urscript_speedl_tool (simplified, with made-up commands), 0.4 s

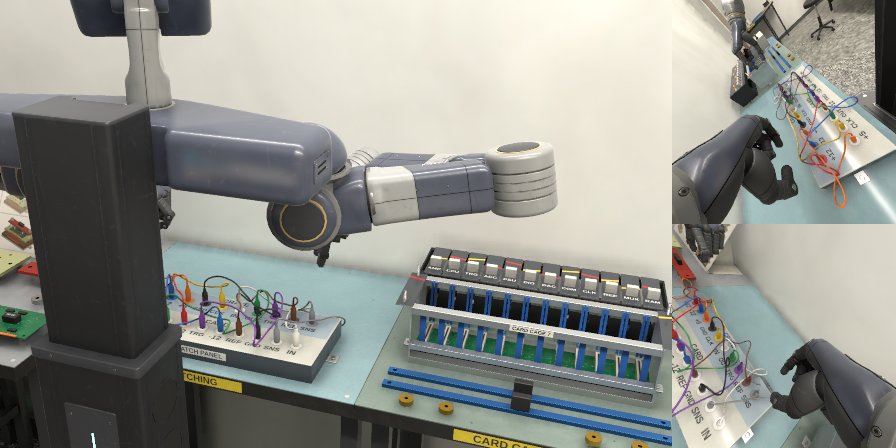R -24 594 1249, -17 99 -2, -17 0 99, 17, tips 15 24 124, 15 70 126, 7 43 74, -10 40 66, -22 39 60. L -377 608 1392, 0 100 0, -95 0 31, 17, tips 17 -25 106, 17 -70 108, 7 -43 74, -10 -40 66, -21 -39 60. Base. Camera 787, 0 39 92, 100 -1 0

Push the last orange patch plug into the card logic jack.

halt
